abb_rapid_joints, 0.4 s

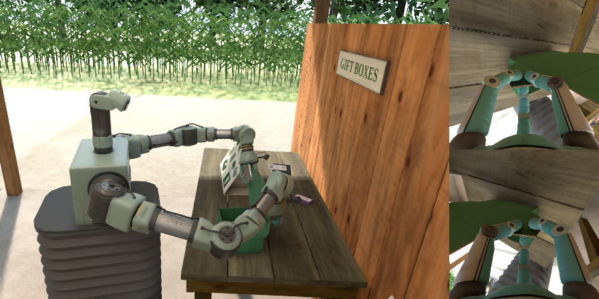R joints 73 26 -52 74 117 -109 -160, 630 -110 195, 12 46 -88, -54 -72 -45, 16, tips 0 -14 147, 15 9 146, -15 8 147. L joints 89 30 -81 49 -101 100 -79, 660 197 195, 4 -48 -88, 39 -80 45, 8, tips 0 10 147, 11 -6 147, -11 -7 147. Torso joints 384. Base. Camera 145 -1127 904, 25 90 -36, 97 -25 5
T_ROB_R: MoveAbsJ [73.4,25.9,-52.3,73.5,116.9,-109.2,-159.7], vmax, fine, tool0;
T_ROB_R: g_MoveTo 16.2;
T_ROB_R: Set_thumb [0.0,-13.6,146.8];
T_ROB_R: Set_index [15.3,9.0,146.4];
T_ROB_R: Set_middle [-14.6,8.5,146.6];
T_ROB_L: MoveAbsJ [88.6,29.8,-81.4,49.3,-100.9,100.1,-78.6], vmax, fine, tool0;
T_ROB_L: g_MoveTo 8.1;
T_ROB_L: Set_thumb [0.0,10.1,147.2];
T_ROB_L: Set_index [11.0,-6.5,147.2];
T_ROB_L: Set_middle [-11.3,-6.7,147.4];
Set_torso [383.5];
Set_base [0.0,0.0,0.0];

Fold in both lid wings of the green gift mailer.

T_ROB_R: MoveAbsJ [73.4,26.1,-52.4,74.0,116.9,-109.1,-159.0], vmax, fine, tool0;
T_ROB_R: g_MoveTo 1.3;
T_ROB_R: Set_thumb [0.0,-5.5,146.9];
T_ROB_R: Set_index [9.1,4.8,146.5];
T_ROB_R: Set_middle [-7.3,4.7,146.7];
T_ROB_L: MoveAbsJ [88.5,30.1,-81.2,50.0,-100.9,99.8,-77.7], vmax, fine, tool0;
T_ROB_L: g_MoveTo 0.1;
T_ROB_L: Set_thumb [0.0,4.1,146.2];
T_ROB_L: Set_index [4.5,-2.6,147.0];
T_ROB_L: Set_middle [-9.3,-5.7,146.4];
Set_base [0.1,-0.1,0.0];
